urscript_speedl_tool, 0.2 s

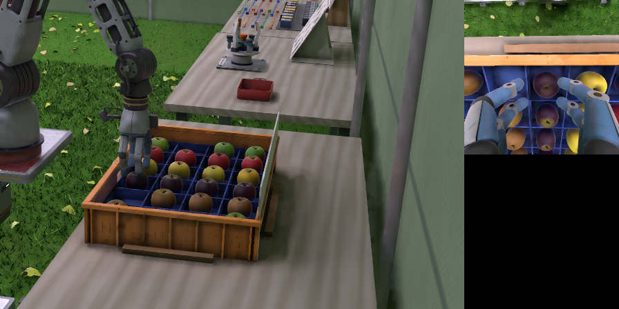R -196 694 1710, 1 100 -3, 11 3 99, 54, tips 18 -36 146, 18 34 147, -18 33 146, -18 -32 146. Base. Camera 797, 2 35 93, 100 -6 0

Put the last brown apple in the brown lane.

speedl(in_tool([0.004, -0.211, -0.067, 0.20, 0.00, -0.20]), a=5)
rq_move(128)
set_thumb([0.000, 0.000, 0.000])
set_index([0.000, 0.007, 0.000])
set_middle([0.000, 0.005, 0.000])
set_ring([0.000, -0.008, -0.001])
set_base([0.000, 0.000, 0.00])
